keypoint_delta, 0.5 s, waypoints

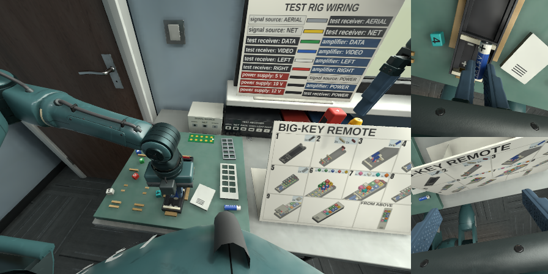R 346 149 228, -1 100 1, 99 1 -12, 110. L -85 417 208, 0 100 0, 100 0 -2, 13. Base. Camera 495, 0 68 73, 100 0 0

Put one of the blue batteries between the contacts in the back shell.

R500500500 L496509485495500497505500503 B500500500
